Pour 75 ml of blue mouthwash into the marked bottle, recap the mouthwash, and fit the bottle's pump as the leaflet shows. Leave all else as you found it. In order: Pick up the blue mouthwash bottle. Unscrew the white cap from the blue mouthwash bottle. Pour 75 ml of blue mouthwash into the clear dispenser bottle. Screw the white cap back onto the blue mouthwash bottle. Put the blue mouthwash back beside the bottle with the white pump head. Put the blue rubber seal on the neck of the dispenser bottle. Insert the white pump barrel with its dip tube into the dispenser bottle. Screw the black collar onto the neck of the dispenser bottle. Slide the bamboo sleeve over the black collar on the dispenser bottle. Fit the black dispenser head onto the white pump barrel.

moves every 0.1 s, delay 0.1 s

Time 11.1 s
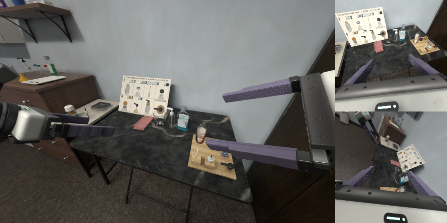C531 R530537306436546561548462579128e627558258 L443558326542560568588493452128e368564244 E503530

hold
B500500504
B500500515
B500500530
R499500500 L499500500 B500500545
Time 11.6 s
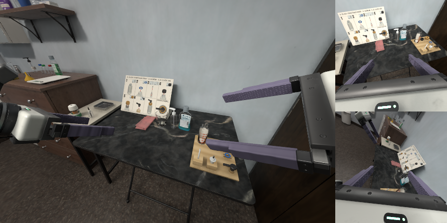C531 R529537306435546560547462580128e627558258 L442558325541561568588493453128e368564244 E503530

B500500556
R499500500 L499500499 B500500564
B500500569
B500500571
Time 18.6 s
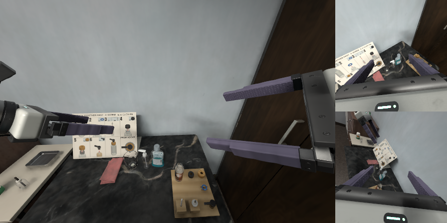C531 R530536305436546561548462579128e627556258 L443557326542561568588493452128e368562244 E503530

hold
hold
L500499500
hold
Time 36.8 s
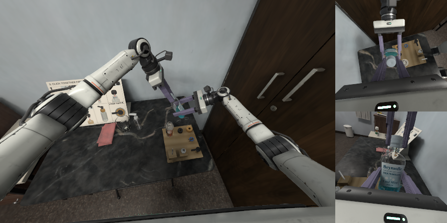C548 R510620362411545505502493600070e585586285 L506597361545589505514498401032e435554297 E496548

L500500500477455498500
L500500499477455498500
L500500499477454498500e504506499
L500500500477454497500
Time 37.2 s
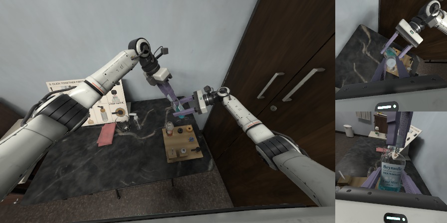C548 R510620362411545505502493600070e585586285 L506597361545589505576464446032e435556297 E496548

L500500500477454497500
L500500500477455498500
L500500499477455498500
L500500499477454498500
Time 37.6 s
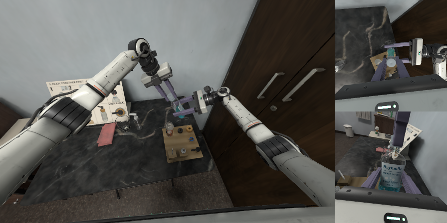C548 R510620362411545505502493600070e585586285 L506597361545589505587455520032e436557297 E496548

L500500499477454497500
L500500500477455497500
L500499500476455498500
L500499500476454498500
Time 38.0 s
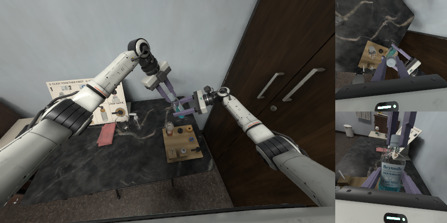C548 R510620362411545505502493600070e585586285 L506597361545589506555467577032e437558296 E496548

L500500500479457498500e505505499
L500499499487474498500
L499498499495491499500
L499497500
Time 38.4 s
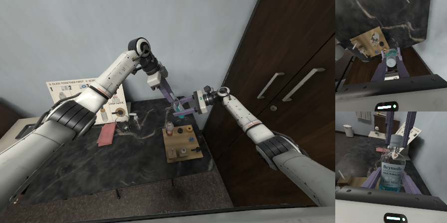C548 R510619362411545505502493600070e585586285 L506597361545589505502493600032e439560296 E496548

L499497500
hold
hold
hold
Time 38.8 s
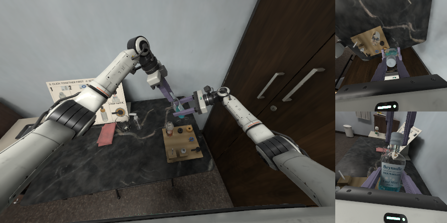C548 R510620362411545505502493600070e585586285 L505596361545589505501494600032e438559296 E496548

L496494500
L493487499
L491482499
R500500500501500500500 L490480498
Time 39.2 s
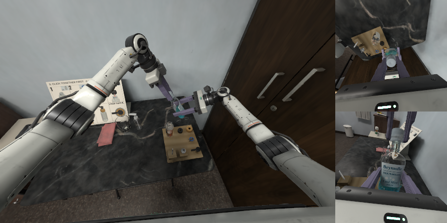C548 R510620362411545505502493600070e585586285 L504593361545589505501494600032e437558296 E496548

R502502501504499499500 L491481499
R503505502509498498500 L492485499
R504508503513496498500 L496491500
R504510504515495497500
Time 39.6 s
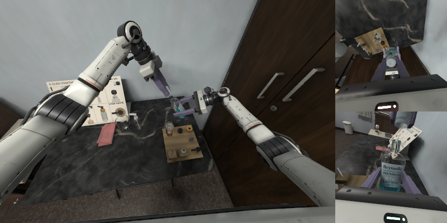C548 R510621363411546507501486599070e586586285 L500585360545589505501494600032e435555297 E496548

R505510504516495497500
R505510504516496497500
R505510504517496497500
R504511504517495497500
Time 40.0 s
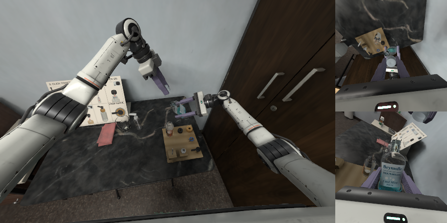C548 R512625364413547512493463593070e586588283 L500585360545589505501494600032e435554297 E496548

R504510504516495496500
R504509504516496496500
R504507503515497495500
R503506502513498494500
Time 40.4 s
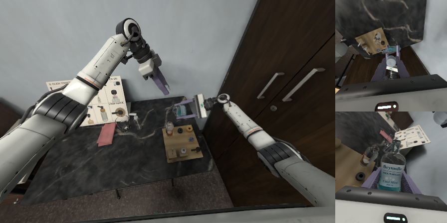C548 R514630366414548518484442580070e587590281 L500585360545589505501494600032e435554297 E496548

R502504502512499492500
R501503502512500492500
R501502501511500492500
R501502501510500492500
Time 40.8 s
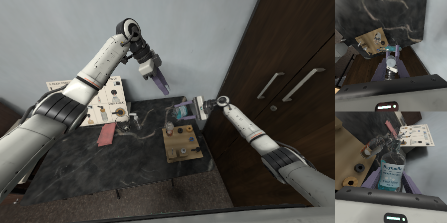C548 R515632367420554527474429565070e591592277 L500585360545589505501494600032e435554297 E496548

R501500502509500493500
R501499501508500494500
R501499500508500494500
R501498501507500494500
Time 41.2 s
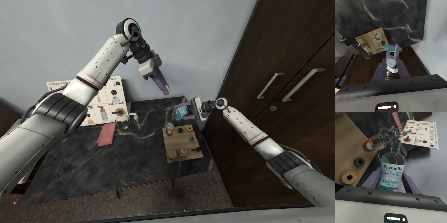C548 R515632368425557534467424556070e593592275 L500585360545589505501494600032e435554297 E496548

R501498501506500495500
R501499501505500497500
R500499500503500498500
hold
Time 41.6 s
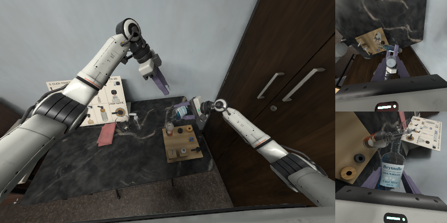C548 R516632368430559540462422549070e595592273 L500585360545589505501494600032e435554297 E496548

hold
hold
hold
hold
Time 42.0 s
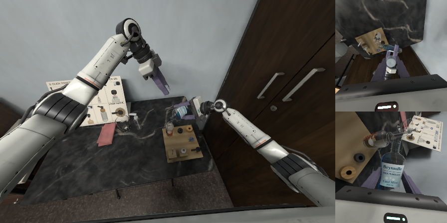C548 R516632368430560540461422548070e595592273 L500585360545589505501494600032e435554297 E496548

hold
hold
hold
hold
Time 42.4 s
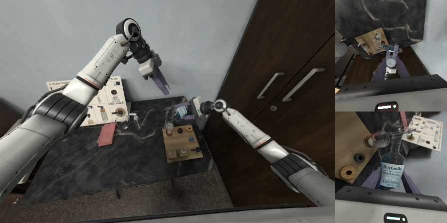C548 R516632368430560540461422548070e595592273 L500585360545589505501494600032e435554297 E496548

R501498500502500499500
R501497501505500497500e500502497
R501496501506500496500
R500496500505500496500
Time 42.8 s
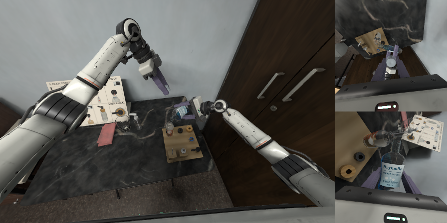C548 R516631368432560543458421544070e595593272 L500585360545589505501494600032e435554297 E496548

R500495500505500496500
R500494500506500496500
R500494499505500496500
R500495499504500496500
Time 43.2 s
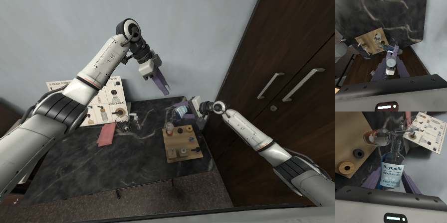C548 R516629368435560547454420539070e596593271 L500585360545589505501494600032e435554297 E496548

R500496500504500497500
R500497500503500498500
R500497500502500499500
R500497500502500498500
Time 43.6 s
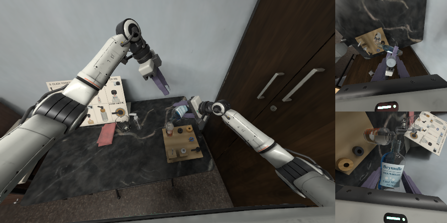C548 R516627368438560551450420534070e597593270 L500585360545589505501494600032e435554297 E496548

R500497500502500498500
R500497500502500498500
R500498500502500499500
hold
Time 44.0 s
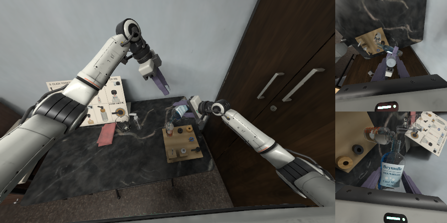C548 R516626368440560553448421532070e598593270 L500585360545589505501494600032e435554297 E496548

R500499500501500499500
R500498500
hold
R500499500501500500500
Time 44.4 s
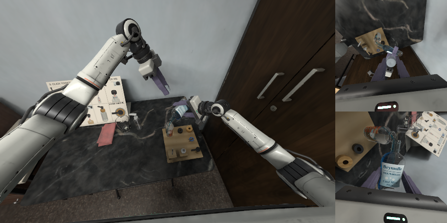C548 R516626368441560554447421530070e598593270 L500585360545589505501494600032e435554297 E496548

R500499500
R500499499501500499500
hold
R500499500
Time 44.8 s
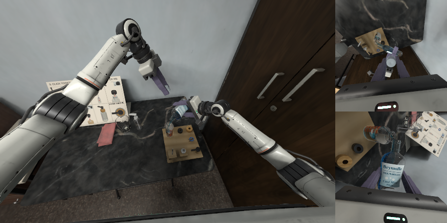C548 R516625368441560555446421529070e598593270 L500585360545589505501494600032e435554297 E496548

hold
R500499500501500499500
R500499500
hold
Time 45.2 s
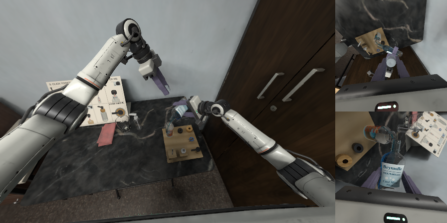C548 R516625368442560555446421528070e598593270 L500585360545589505501494600032e435554297 E496548

R500499500501500500500
hold
R500499500501500499500
R500498500
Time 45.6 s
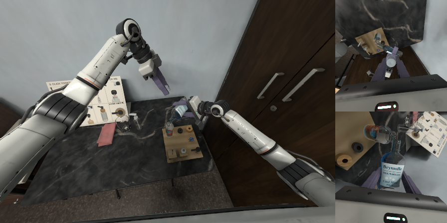C548 R516625368442559556446421528070e598593270 L500585360545589505501494600032e435554297 E496548

hold
hold
R500499499501500499500
hold
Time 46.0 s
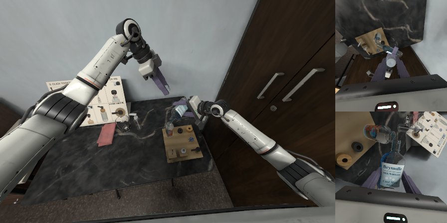C548 R516624368442560556445421527070e598593270 L500585360545589505501494600032e435554297 E496548

R500499500
R500499500501500500500
hold
R500499500501500499500
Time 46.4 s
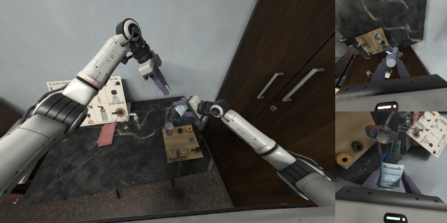C548 R516624368443559557444421526070e598593269 L500585360545589505501494600032e435554297 E496548

hold
hold
R500499499501500500500
R500498499501500499500
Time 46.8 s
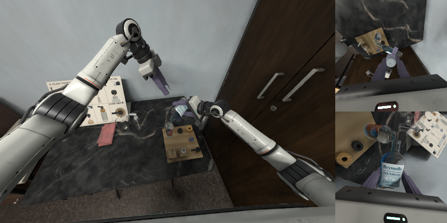C548 R516624368444559557443422525070e598593269 L500585360545589505501494600032e435554297 E496548

R500499500
hold
R500499500501500500500
hold
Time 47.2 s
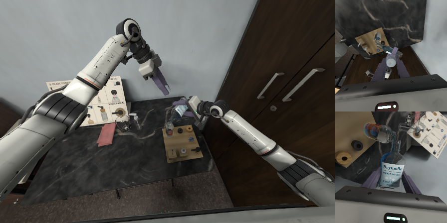C548 R516623368444559558443422524070e598593269 L500585360545589505501494600032e435554297 E496548

R500499500501500499500
R500500500
hold
hold
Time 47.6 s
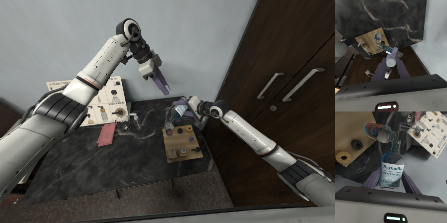C548 R516623368445559559442422523070e598593269 L500585360545589505501494600032e435554297 E496548

hold
R500499500
R500498500502500499500
R500497499502500498500
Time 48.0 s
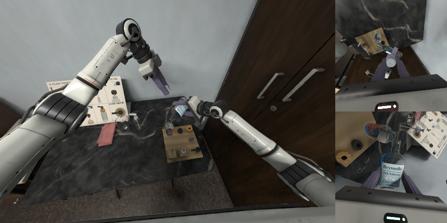C548 R516623368445559559442422523070e598593269 L500585360545589505501494600032e435554297 E496548

R500498499502500498500
R500498500
R500499500501500499500
R500499500501500499500
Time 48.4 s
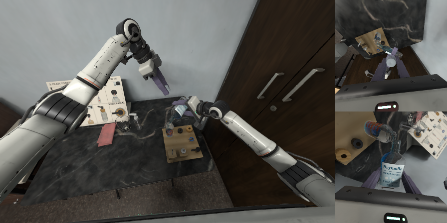C548 R516622368446558561440423521070e598593269 L500585360545589505501494600032e435554297 E496548

R499498499
R499498499501500500500
R500499500502500499500
R500499500
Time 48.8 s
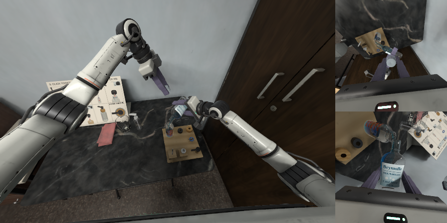C548 R515621368447558561439423520070e598593268 L500585360545589505501494600032e435554297 E496548

R500498499501500499500
R500498499502500499500
R500498500502500498500
R500498500
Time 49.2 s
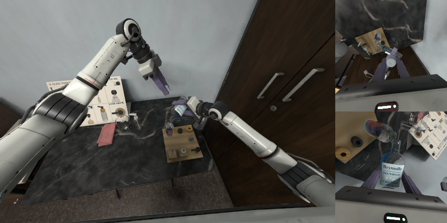C548 R515621367447557563438424518070e598594268 L500585360545589505501494600032e435554297 E496548

hold
R500502501498500502500
R501505501496500504500
R501507501494500505500
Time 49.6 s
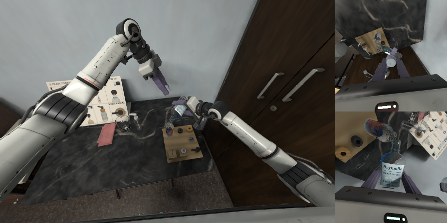C548 R515621368447558562439423519070e598593268 L500585360545589505501494600032e435554297 E496548

R501507501493500505500
R501507501493500505500
R501507501494500505500
R500507501493500506500
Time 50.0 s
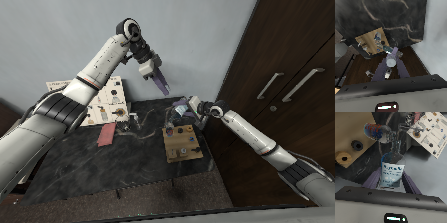C548 R516624368443559557444421526070e598593269 L500585360545589505501494600032e435554297 E496548

R500508500492500506500
R500509500491500506500
R500510500491500507500
hold
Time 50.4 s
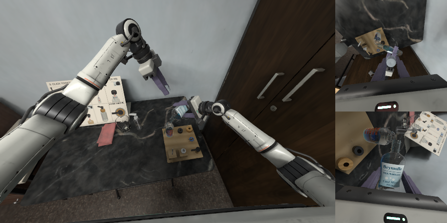C548 R516627368438560550451420535070e598592271 L500585360545589505501494600032e435554297 E496548

hold
R500500500500500500500
hold
hold
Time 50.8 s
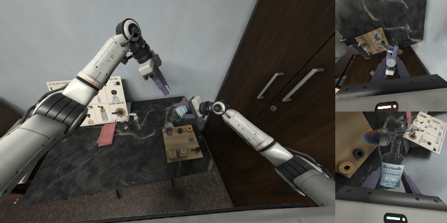C548 R516629368435560547454420539070e597592272 L500585360545589505501494600032e435554297 E496548

hold
hold
hold
hold
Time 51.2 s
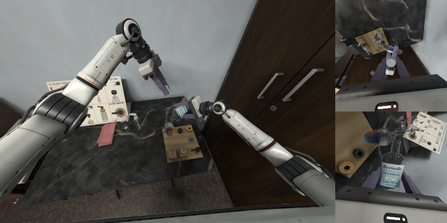C548 R516629368435560547454420539070e597592272 L500585360545589505501494600032e435554297 E496548

hold
hold
hold
hold
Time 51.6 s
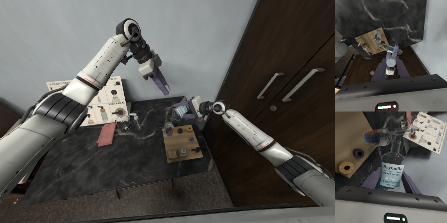C548 R516629368435560547454420539070e597592272 L500585360545589505501494600032e435554297 E496548

hold
hold
hold
hold
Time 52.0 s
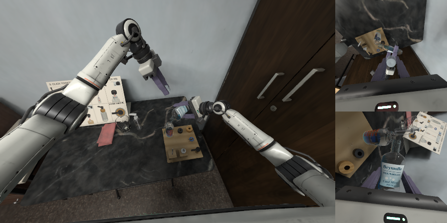C548 R516629368435560547454420539070e597592272 L500585360545589505501494600032e435554297 E496548

hold
hold
hold
hold
